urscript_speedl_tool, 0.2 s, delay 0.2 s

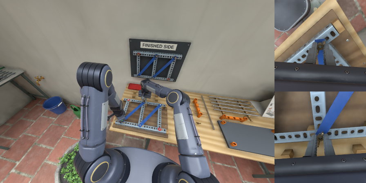R 69 717 547, 0 100 0, -98 0 19, 14. L -135 718 341, 0 100 0, -55 0 83, 14. Base. Camera 1593, 0 73 68, 100 0 0

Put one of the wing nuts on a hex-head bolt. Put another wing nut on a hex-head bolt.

speedl(in_tool([0.000, 0.000, 0.000, 0.00, 0.00, 0.00]), a=5) # right
rq_move(255) # right
speedl(in_tool([0.000, 0.000, 0.000, 0.00, 0.00, 0.00]), a=5) # left
rq_move(254) # left
set_base([0.000, 0.000, 0.00])
